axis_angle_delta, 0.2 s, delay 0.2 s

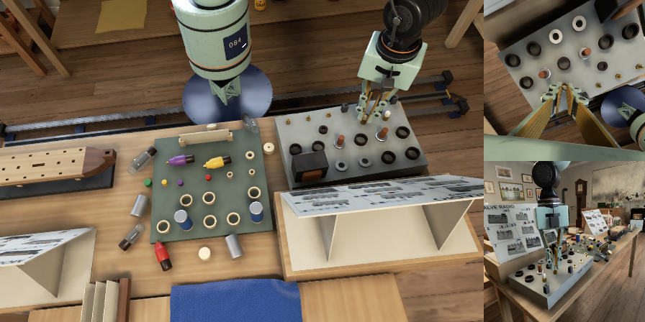R 760 -48 107, -1 0 -100, -93 -37 0, 12. Base. Camera 963 -644 880, -39 27 -88, 68 73 -8

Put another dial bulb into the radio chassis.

position: 0.0 -0.1 0.0; rotation: 0.00 0.00 -1.00 37.4; gripper: 0.0
base: 0.0 0.0 0.0
